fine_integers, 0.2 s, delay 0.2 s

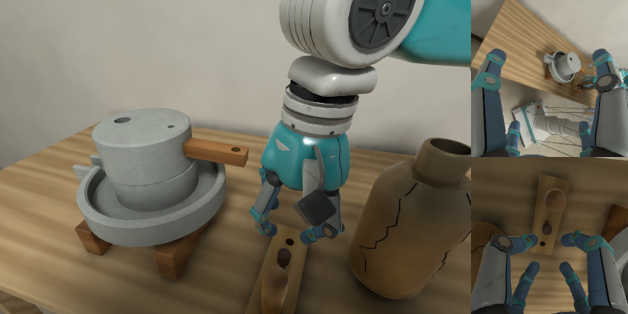R 326 -149 130, 5 2 -100, 97 25 5, 44, tips 0 -28 123, 28 0 123, 0 29 122, -28 0 123. L 412 494 455, 44 -69 -58, 36 -45 82, 126, tips 0 73 123, 73 0 123, 0 -73 123, -73 0 123. Base. Head -18 32. Camera 161 -27 337, 81 -26 -53, -30 -95 0
32634,-14915,12974,19043,24610,723,4357,0,-2843,12287,2809,0,12267,0,2854,12246,-2818,0,12285,41185,49381,45517,20933,6789,2927,12610,0,7297,12334,7312,0,12263,0,-7258,12334,-7294,0,12276,0,0,0,-3083,5569

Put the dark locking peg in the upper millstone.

32552,-15004,10882,19166,24886,62,4329,0,-2804,12288,2768,0,12263,0,2867,12241,-2779,0,12277,41178,49410,45504,20932,6792,2924,12610,0,7261,12342,7362,0,12257,0,-7267,12357,-7298,0,12226,16,0,0,-3073,5570
